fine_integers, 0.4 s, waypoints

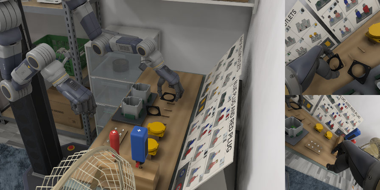R 370 -254 174, 0 0 -100, 100 -1 0, 26, tips 15 18 124, 15 75 125, 6 43 74, -10 41 66, -21 39 60. L 597 77 79, 0 0 -100, -99 11 0, 60, tips 15 -10 124, 23 -84 125, 6 -84 125, -10 -40 65, -22 -39 58. Base. Camera 806 -897 743, -27 79 -55, 95 31 -1
36953,-25444,17372,22316,22100,-8,2605,1489,1808,12449,1516,7511,12512,616,4316,7405,-996,4059,6565,-2143,3871,5981,59705,7652,7889,20982,-23373,11,5967,1520,-979,12415,2349,-8446,12528,596,-8445,12500,-975,-4017,6451,-2161,-3902,5836,0,0,0

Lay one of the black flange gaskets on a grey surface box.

36936,-25429,17383,22312,22096,-15,2532,1472,1792,12448,1514,7501,12509,615,4322,7421,-999,4064,6567,-2118,3865,5982,55790,4609,14720,15256,-27436,-79,5799,1520,-1034,12417,2349,-8409,12529,597,-8377,12498,-978,-4024,6504,-2141,-3904,5832,13,4,-1
